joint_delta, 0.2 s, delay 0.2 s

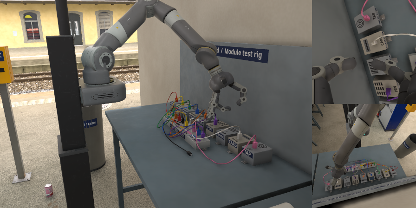R joints -23 47 -55 113 -106 -24 -41, 613 -280 204, 32 -39 -86, -81 37 -46, 30, tips 0 -28 158, 30 123 158, 0 26 160, -30 125 157. Torso joints 908. Base. Camera -128 -1163 554, 36 89 -28, 92 -38 -3

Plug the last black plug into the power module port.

R606419544524585381599499t500500500i500503497m500500500r500500500 B500500500
